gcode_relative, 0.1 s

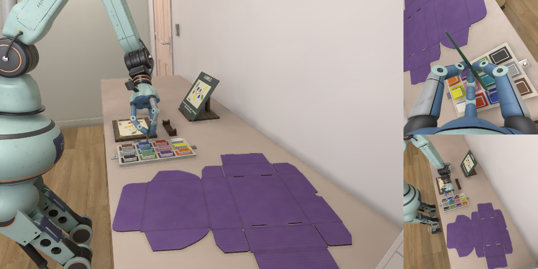R 352 -212 94, 0 -68 -74, -48 65 -60, 10, tips 0 -13 146, 10 6 145, -11 7 146. Base. Camera 237 -1127 418, 28 89 -35, 96 -30 0

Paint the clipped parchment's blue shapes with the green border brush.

G91 G1 X-0.1 Y-0.2 Z-1.4 A0.0 B0.0 C0.0 S0.0
